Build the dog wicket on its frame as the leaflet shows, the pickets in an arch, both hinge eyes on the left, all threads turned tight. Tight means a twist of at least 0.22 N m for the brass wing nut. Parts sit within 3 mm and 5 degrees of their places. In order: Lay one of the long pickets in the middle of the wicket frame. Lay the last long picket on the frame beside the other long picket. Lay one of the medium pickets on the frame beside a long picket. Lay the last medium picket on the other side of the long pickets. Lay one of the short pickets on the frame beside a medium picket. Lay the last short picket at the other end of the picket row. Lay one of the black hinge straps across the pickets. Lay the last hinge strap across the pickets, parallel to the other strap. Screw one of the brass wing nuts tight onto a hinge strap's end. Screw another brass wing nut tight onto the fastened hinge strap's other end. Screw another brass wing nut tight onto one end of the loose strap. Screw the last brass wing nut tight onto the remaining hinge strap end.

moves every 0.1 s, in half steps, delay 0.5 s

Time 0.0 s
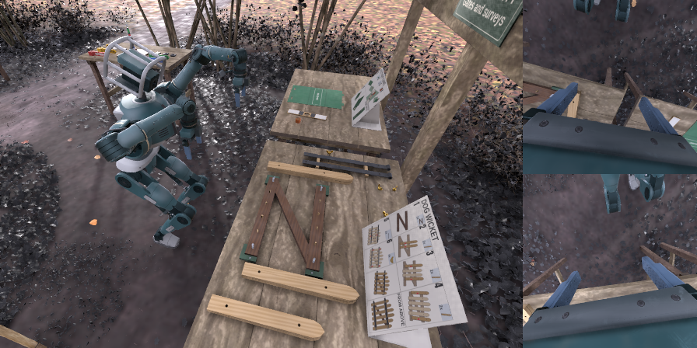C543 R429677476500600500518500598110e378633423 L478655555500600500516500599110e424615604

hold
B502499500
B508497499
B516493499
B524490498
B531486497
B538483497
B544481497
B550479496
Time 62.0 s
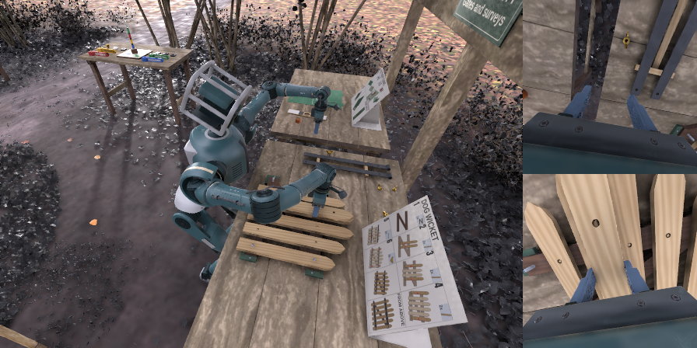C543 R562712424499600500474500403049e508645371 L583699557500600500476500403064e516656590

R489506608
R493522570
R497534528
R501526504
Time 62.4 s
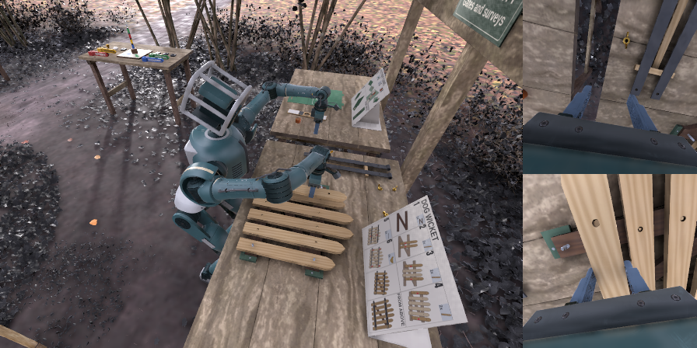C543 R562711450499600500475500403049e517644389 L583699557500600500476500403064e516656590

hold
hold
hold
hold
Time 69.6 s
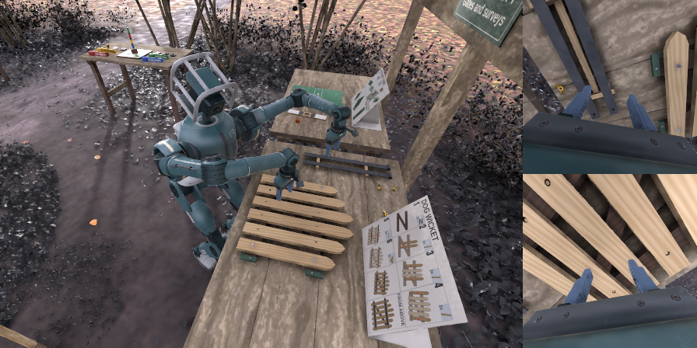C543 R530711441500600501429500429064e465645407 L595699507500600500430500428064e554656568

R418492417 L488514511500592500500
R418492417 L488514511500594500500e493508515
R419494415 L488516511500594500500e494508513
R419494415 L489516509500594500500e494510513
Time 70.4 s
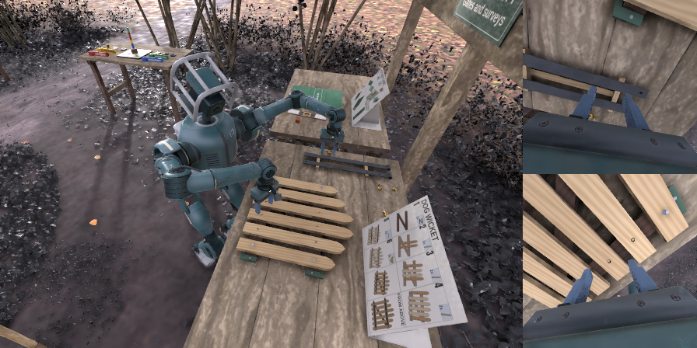C543 R505705416500600501429501429064e440640388 L591704510499600500403499525047e552660573

R418492417 L488516511500594500500e491512514
R418494417 L488516511500590500500e491510514
R419492415 L489518509500582500500
R421492416 L492530506500554500500
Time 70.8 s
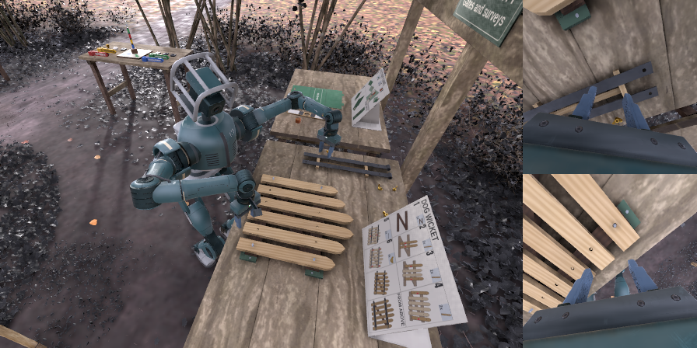C543 R488704398500600501429501429064e418643379 L588707512499600500442500581047e551663576

R419494415 L497538501500524500500
R419492415e439522513 L500526500
R421492416e444520515 L500508500
R423492421e453520514 L499502502500500500500
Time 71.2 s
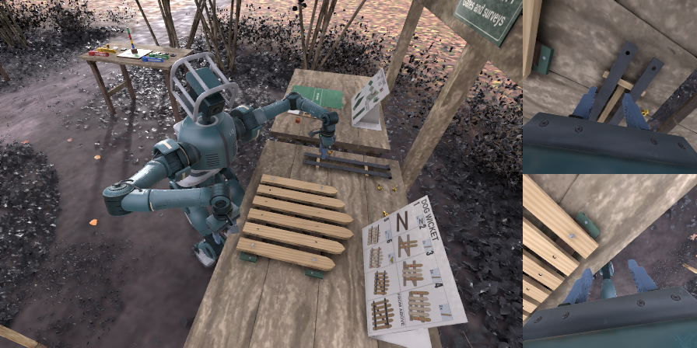C543 R470702380500600501429501429064e397648377 L585711515500600500506500600047e549666579

R426494424 L500500500
R442494440
R461496459
R482498479
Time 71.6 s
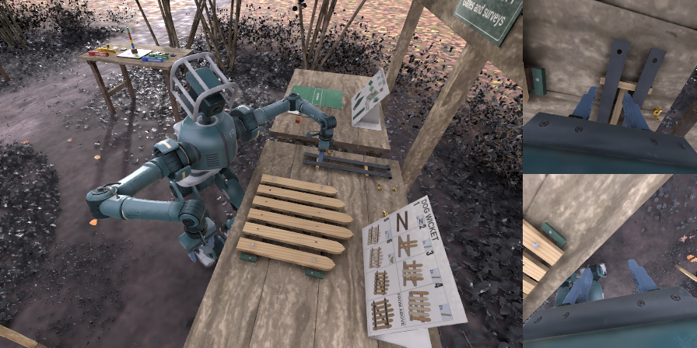C543 R453701362500600501429501429064e382654379 L585717515499600500524500597047e548668580

R494500494
R500500500
hold
hold
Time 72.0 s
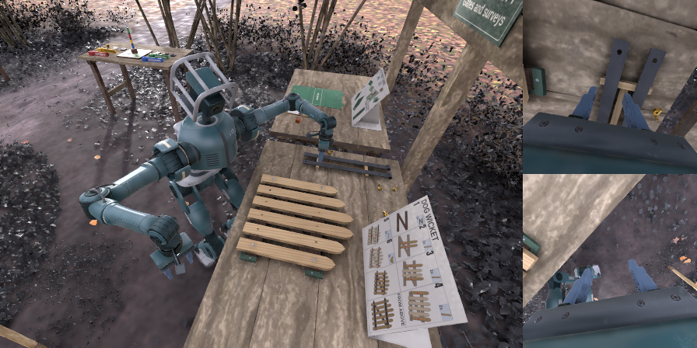C543 R438699347500600501429500429064e374658382 L584717515499600500524500597047e548668580

hold
R502500501
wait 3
L523504495
L548506489
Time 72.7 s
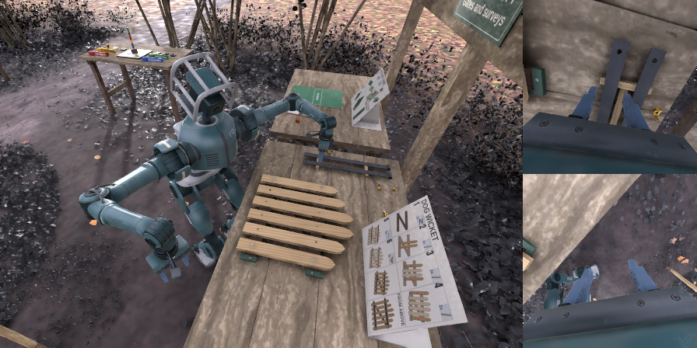C543 R437699346500600500429500429064e373659382 L585717515499600500524500597047e548668580

L571510484
L582510482
L589510480
L590510478
L590512478e531480422
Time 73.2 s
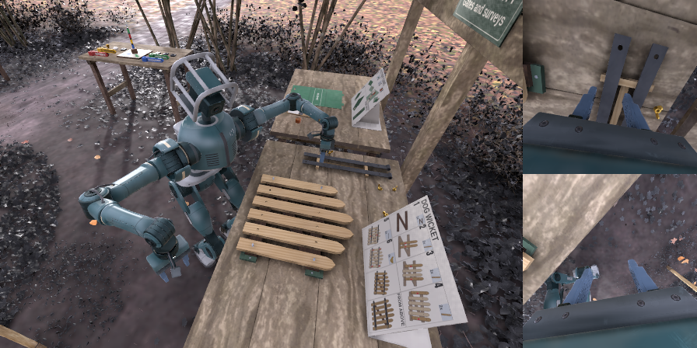C543 R437699346500600500429500429064e373658382 L588717514499600500524500597047e549667579

L585514480
L568522485
L546530490
L523532495
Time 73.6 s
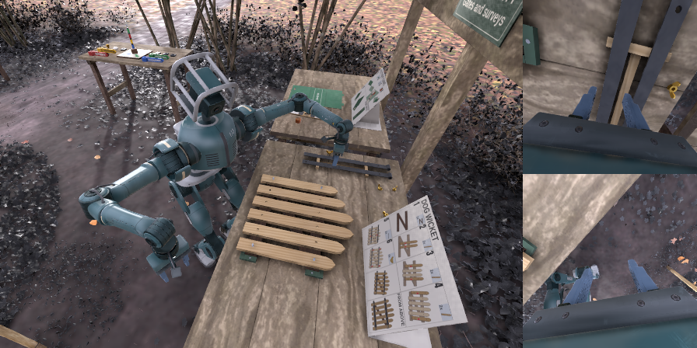C543 R437699346500600500429500429064e373658382 L606719511499600500524500597047e555662568

L507528498
L500518500
hold
hold
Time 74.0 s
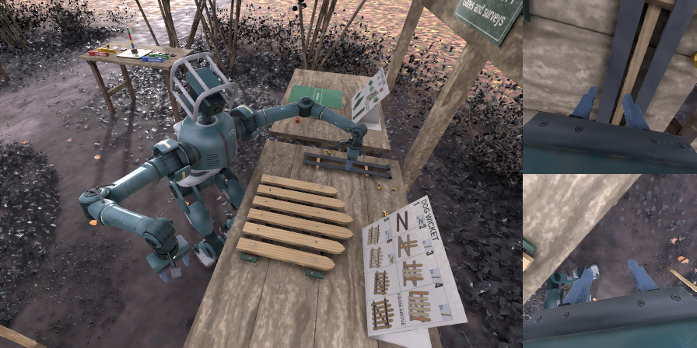C543 R437699346500600500429500429064e373659382 L622723507499600501524500597047e561660551

L500498500500498500460
L500500500500498500460
L500500500500500500460
L500500500500500500466
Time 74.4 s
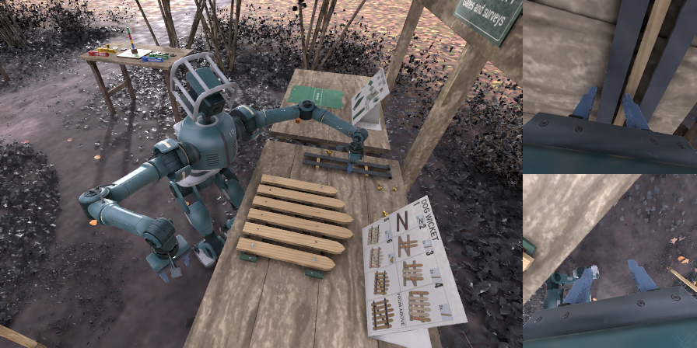C543 R437699346500600500429500429064e373659382 L624728507500600500524500597047e562662548

hold
hold
hold
hold
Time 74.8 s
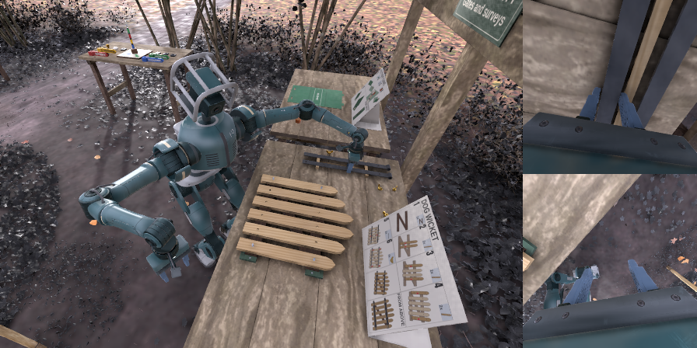C543 R437699346500600500429500429064e373658382 L624728507500600500523500597030e562662548

L500474500
L497446497
R500500500 L487418481500492500500
L475412462500480500500
L456440432500464500500e494466485
L439476412500450500500e499476478
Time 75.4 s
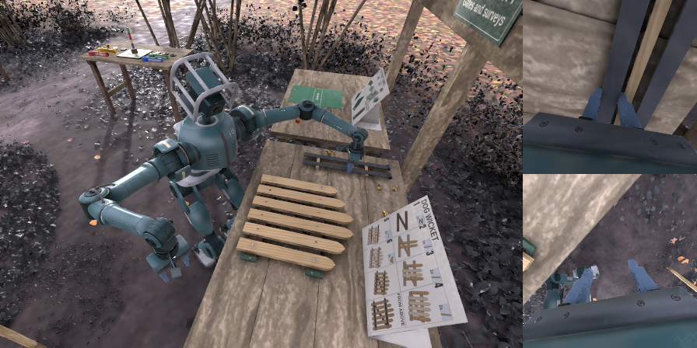C543 R437699346500600500429500429064e373658382 L624728507500600501523499597030e562662548

L432496401500446500500e500480468
L433498399500446500500e500478458
L431496398500446500500
L431496398497446501500
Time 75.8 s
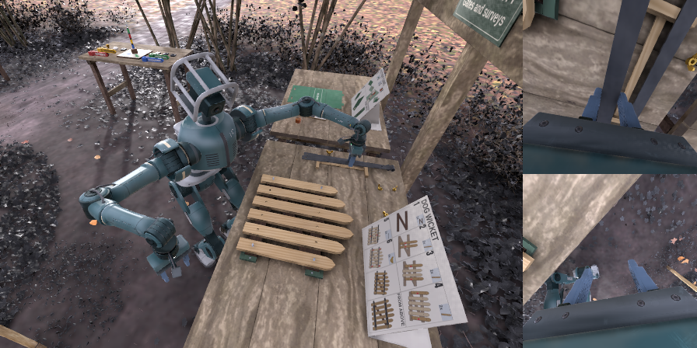C543 R437699346500600500429500429064e374658382 L620712501500600500512500599030e562657548

L430498400497444501500
L430496400500444500500
L431496398500446500500
L431498398497446501500e485484421
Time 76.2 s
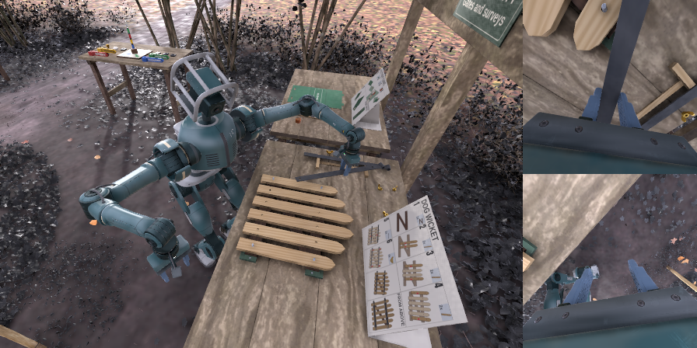C543 R437699346500600500429500429064e374658382 L606711480500600501470499596030e561652541

L432498401497446501500e479484419
L434496403500446500500e474488415
L435500406500448500500e470496414
L442506415500454500500e470504422
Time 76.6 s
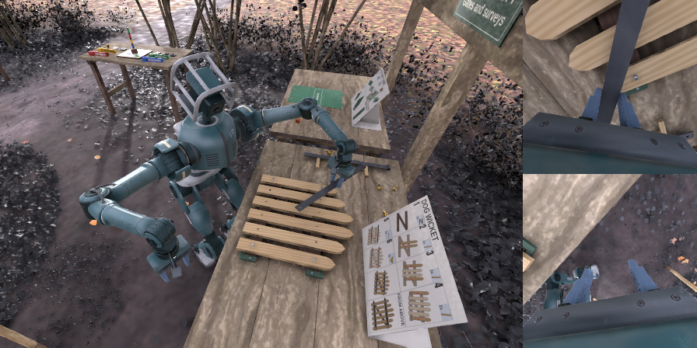C543 R437699346500600500429500429064e374658382 L591711458500600501433500575030e561649528

L465524448500472500500e483514452
L486536480498490499500e498516480
L501526498498498499500e503510497
L500506500e500500500
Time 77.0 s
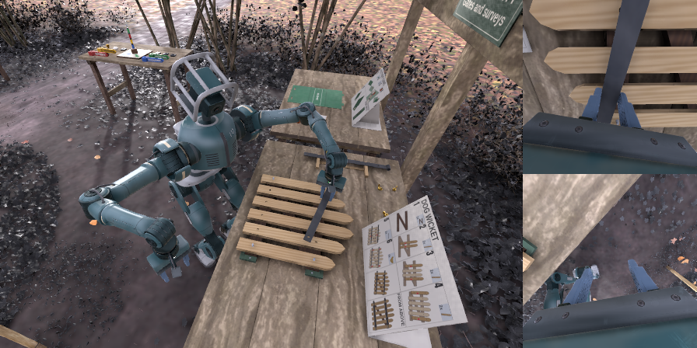C543 R437699346500600500429500429064e374658382 L576711436500600500409500541030e556646510

hold
L499496502
hold
L502498501
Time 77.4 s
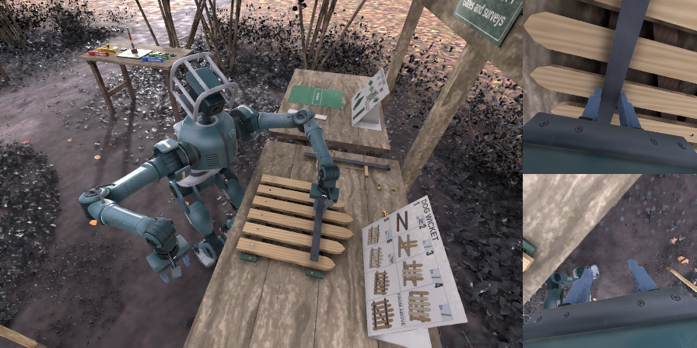C543 R437699346500600500429500429064e373658382 L570717427500600500403500524030e552649498

L502500501502498501500
L502504501
L500506500500500500500
L500508500
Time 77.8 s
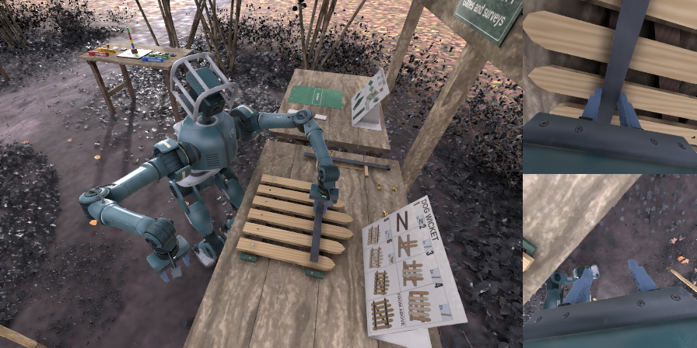C543 R437699346500600500429500429064e373658382 L570718427500600500403500524030e552649498

L499508502
L499508502
L500508500
L500508500
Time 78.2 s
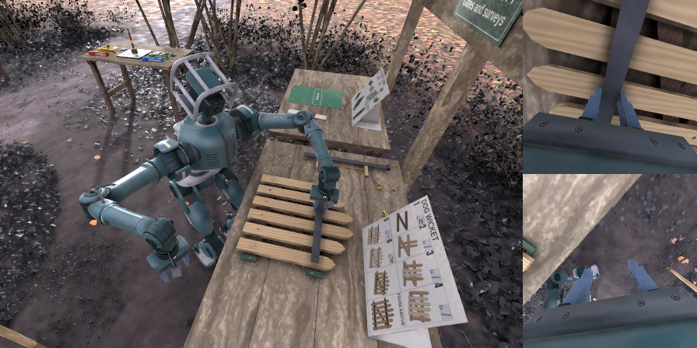C543 R437699346500600500429500429064e373658382 L570719427500600501403500523030e552649498

L500506500
L498502499
hold
L500498500
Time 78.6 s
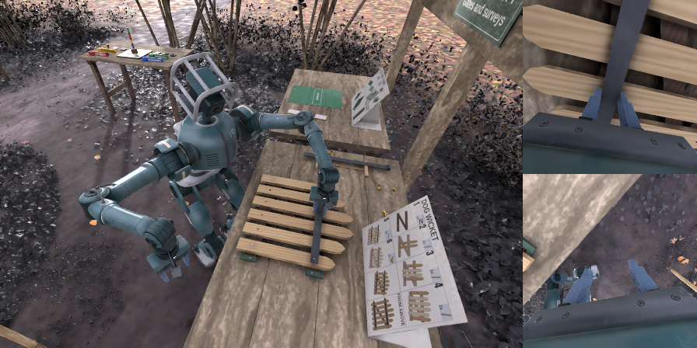C543 R437699346500600500429500429064e373658382 L570721427500600501403500523030e553650498

hold
hold
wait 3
L500498500500500500514
L500500500
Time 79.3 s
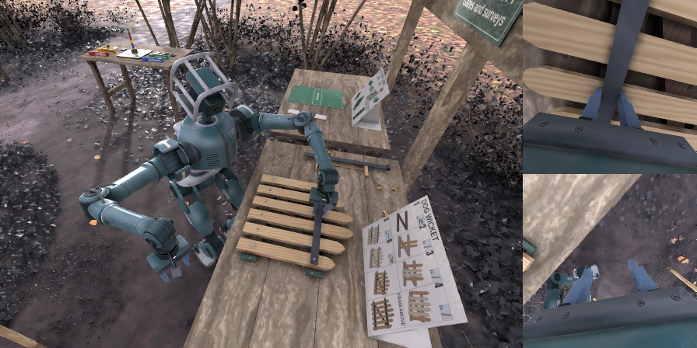C543 R437699346500600500429500429064e373658382 L570722427500600501403500523030e553651497

hold
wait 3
L499478502
L500454506500504500503
L507444536500516500500
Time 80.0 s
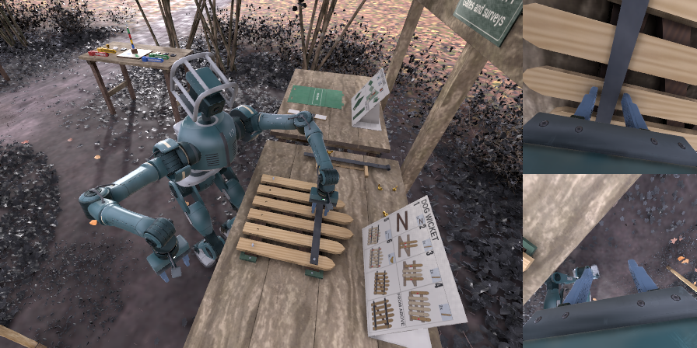C543 R437699346500600500429500429064e373658382 L570722427500600500403500523044e553651497

L512454570500528500500
L518472595500538500500
L519490606500546500500
L520500610502548501500
L519502612502548501500e512502608
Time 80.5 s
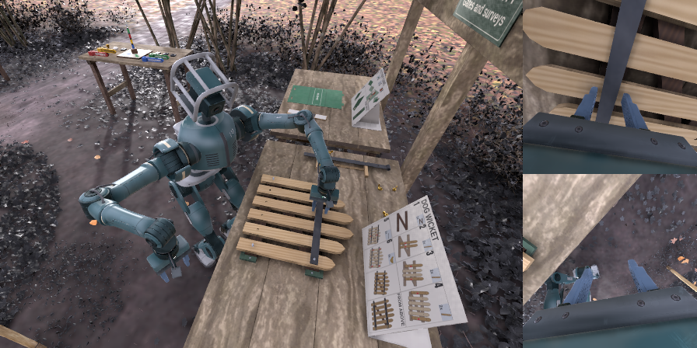C543 R437699346500600500429500429064e373658382 L570717427501600500403500524045e553649499

L521502613500548500500e505508609
L521500613500548500500e499516608
L521500613502546501500
L520500610502546501500
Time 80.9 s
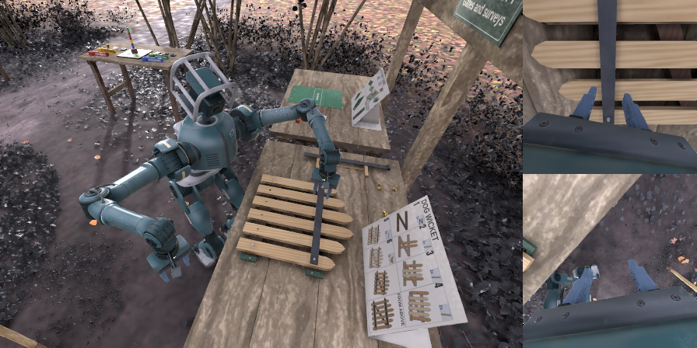C543 R437699346500600500429500429064e373658382 L574711446501600500413501549047e558645518

L519500612502548501500e485552600
L519500612502548501500e478554596
L521500613502548501500
L521500611502548501500
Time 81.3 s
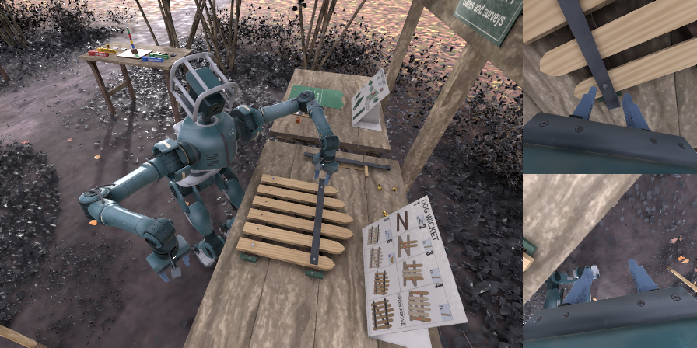C543 R437699346500600500429500429064e373658382 L578711470501600500436501577047e559647542

L521500613502548501500
L521500613500548500500
L518502608500546500500
L518506597502542501500
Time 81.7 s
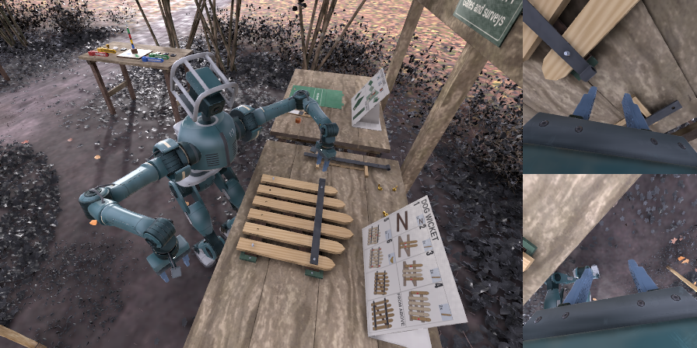C543 R437699346500600500429500429064e373658382 L582711494500600500467500594047e556656564

L513520561502526501500
L506534527502512501500
L502526507
hold
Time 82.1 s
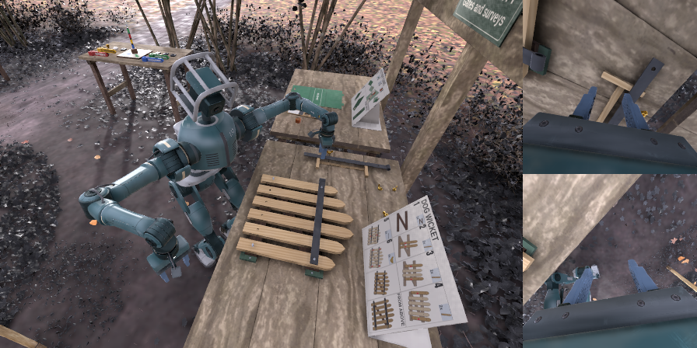C543 R437699346500600500429500429064e373658382 L586712518500600499503501600047e547668581

hold
hold
L523502493
L549504487
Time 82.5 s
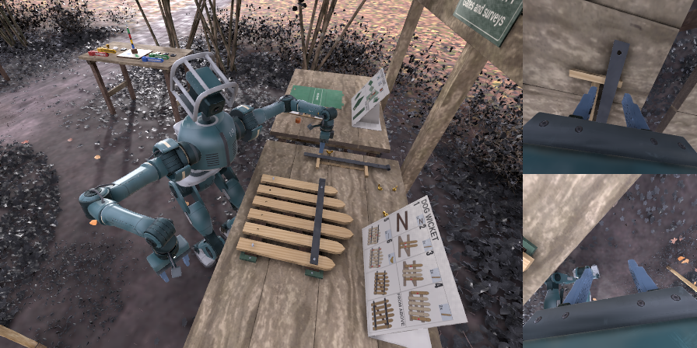C543 R437699346500600500429500429064e373658382 L588716532499600499524501597047e541675588

L572508482
L585510480
L589510480501500498500
L590510478
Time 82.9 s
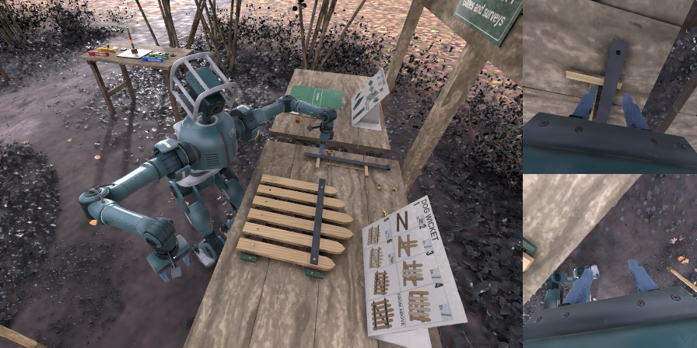C543 R437699346500600500429500429064e373658382 L589717532499600500524500597047e541676588

L590510478
L586512478
L567522483
L546530488
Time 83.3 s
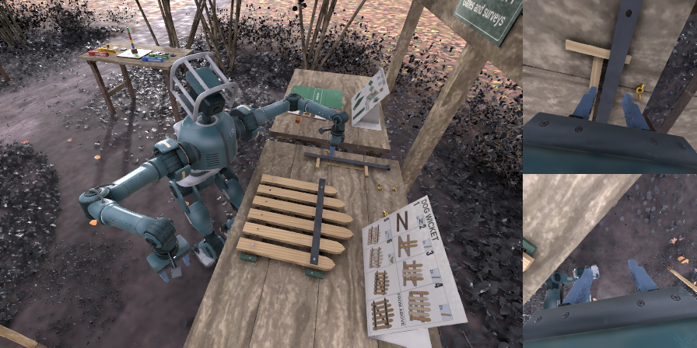C543 R437699346500600500429500429064e373658382 L605719529499600500524500597047e548668580

L525532496
L509528499
L500516500
L498506499500498500500
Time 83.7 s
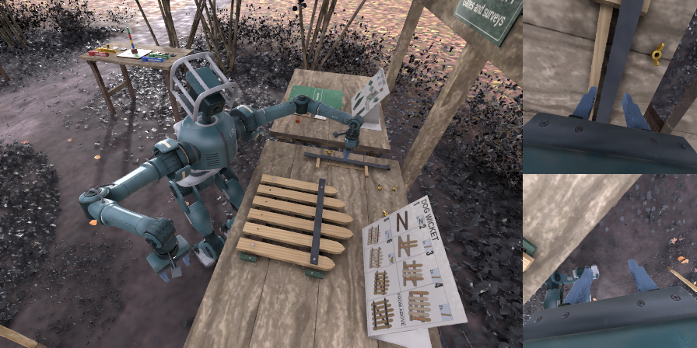C543 R437699346500600500429500429064e373658382 L623721525499600501524499597047e558663563

L500500500
L500500500500500500460
L500500500500500500460
L500500500500500500460
